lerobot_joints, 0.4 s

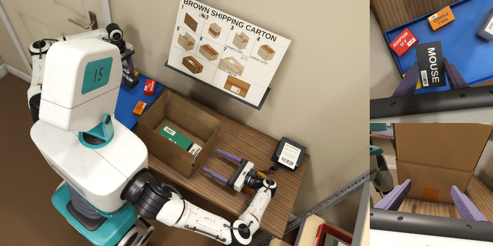R joints 37 58 -56 64 -32 87 -112, 424 -256 91, -7 97 -24, 100 7 0, 100. L joints 75 58 -75 85 -87 86 -66, 502 329 115, 0 -20 -98, -100 4 0, 56. Torso joints 386. Base. Camera -166 -428 1293, 46 27 -84, 62 -78 9
{"right_j1.pos": 37.1, "right_j2.pos": 58.0, "right_j3.pos": -55.6, "right_j4.pos": 64.3, "right_j5.pos": -32.0, "right_j6.pos": 86.9, "right_j7.pos": -112.1, "right_grip.pos": 78, "left_j1.pos": 74.6, "left_j2.pos": 58.4, "left_j3.pos": -75.4, "left_j4.pos": 85.5, "left_j5.pos": -87.4, "left_j6.pos": 85.7, "left_j7.pos": -66.4, "left_grip.pos": 44, "t1.pos": 385.8, "forward.pos": 0.0, "left.pos": 0.0, "turn_left.pos": 0.0}

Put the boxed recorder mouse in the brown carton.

{"right_j1.pos": 37.1, "right_j2.pos": 57.9, "right_j3.pos": -55.6, "right_j4.pos": 64.2, "right_j5.pos": -32.0, "right_j6.pos": 86.9, "right_j7.pos": -112.1, "right_grip.pos": 78, "left_j1.pos": 86.5, "left_j2.pos": 53.6, "left_j3.pos": -73.6, "left_j4.pos": 96.1, "left_j5.pos": -81.2, "left_j6.pos": 95.7, "left_j7.pos": -48.1, "left_grip.pos": 37, "t1.pos": 385.6, "forward.pos": 0.0, "left.pos": -0.1, "turn_left.pos": 0.0}
